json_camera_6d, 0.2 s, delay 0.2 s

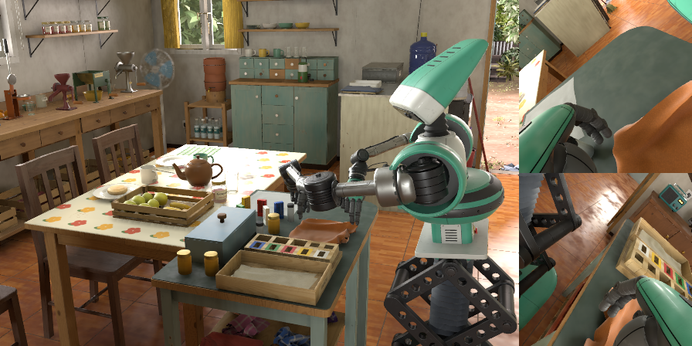R 347 160 1939, 2 95 30, -34 29 -90, 51, tips 15 14 124, 24 80 125, 7 80 125, -10 40 66, -21 39 59. L 162 145 2002, 3 96 29, -36 28 -89, 52, tips 15 -13 124, 24 -80 125, 7 -80 125, -10 -40 66, -21 -39 60. Base. Camera 1594, -2 -96 -29
{"right": {"position": [0.347, 0.160, 1.939], "rotation": [0.940, 0.088, -0.328, -0.340, 0.286, -0.896], "gripper": 0.051, "thumb": [0.015, 0.014, 0.124], "index": [0.024, 0.080, 0.125], "middle": [0.007, 0.080, 0.125], "ring": [-0.010, 0.040, 0.066], "little": [-0.021, 0.039, 0.059]}, "left": {"position": [0.162, 0.145, 2.002], "rotation": [0.932, 0.078, -0.353, -0.360, 0.282, -0.889], "gripper": 0.052, "thumb": [0.015, -0.013, 0.124], "index": [0.024, -0.080, 0.125], "middle": [0.007, -0.080, 0.125], "ring": [-0.010, -0.040, 0.066], "little": [-0.021, -0.039, 0.060]}, "base": [0.000, 0.000, 0.000]}

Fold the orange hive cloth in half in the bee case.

{"right": {"position": [0.339, 0.143, 1.920], "rotation": [0.940, 0.086, -0.329, -0.340, 0.285, -0.896], "gripper": 0.051, "thumb": [0.015, 0.014, 0.124], "index": [0.023, 0.080, 0.125], "middle": [0.007, 0.080, 0.125], "ring": [-0.010, 0.040, 0.066], "little": [-0.021, 0.039, 0.059]}, "left": {"position": [0.163, 0.129, 1.955], "rotation": [0.932, 0.076, -0.354, -0.361, 0.281, -0.889], "gripper": 0.052, "thumb": [0.015, -0.013, 0.124], "index": [0.024, -0.080, 0.125], "middle": [0.007, -0.080, 0.125], "ring": [-0.010, -0.040, 0.066], "little": [-0.021, -0.039, 0.060]}, "base": [0.000, 0.000, 0.000]}
